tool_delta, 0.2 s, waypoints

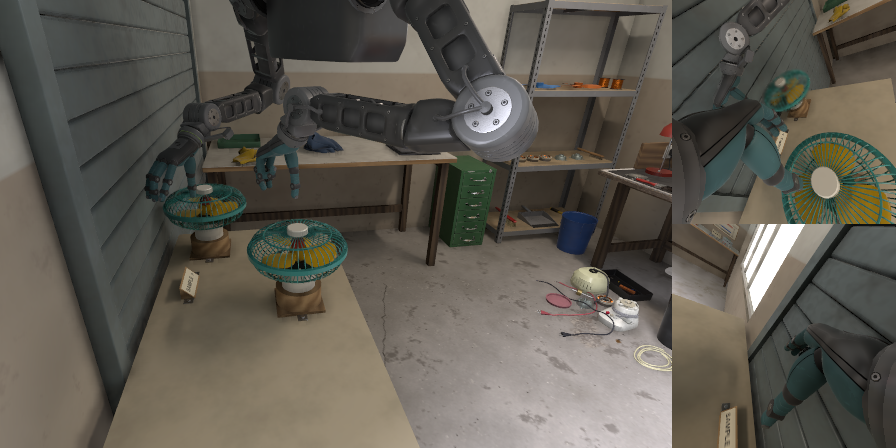R -378 335 887, -9 97 -25, -31 -26 -92, 96, tips 15 -12 123, 21 106 124, 4 106 125, -13 107 122. L -123 300 851, 0 100 1, 79 0 -62, 77, tips 15 -1 124, 24 -93 126, 6 -93 126, -10 -40 66. Base. Camera 608, 1 42 91, 100 -2 0

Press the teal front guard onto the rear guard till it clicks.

R500500500500500500500 L497492494500500500499t500500500i500500500m500500500r500500500 B500500500
